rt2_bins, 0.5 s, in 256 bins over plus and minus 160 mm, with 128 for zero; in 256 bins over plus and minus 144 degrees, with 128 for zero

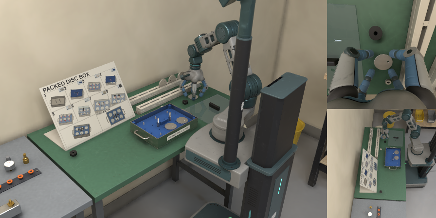R 456 -266 28, 1 1 -100, 64 -76 0, 63, tips 0 -41 158, 41 0 157, 0 41 158, -41 0 158. Base. Camera -650 1221 1022, 57 -64 -51, -74 -67 0

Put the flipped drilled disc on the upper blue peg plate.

0 129 128 128 128 128 128 156 128 128 128 128 128 128 128 128 128 128 128 128 128 128 128
